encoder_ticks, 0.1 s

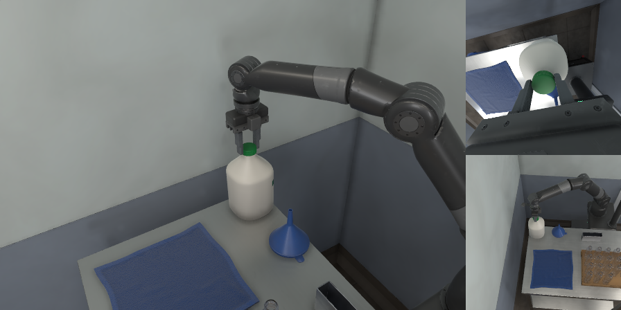R joints -32 32 -3 61 2 87 -153, 615 337 228, -1 1 -100, 4 -100 -1, 44. Camera -164 772 828, 73 -36 -57, -48 -88 -6
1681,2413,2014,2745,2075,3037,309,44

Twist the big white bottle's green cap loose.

1679,2414,2013,2737,2072,3046,308,34
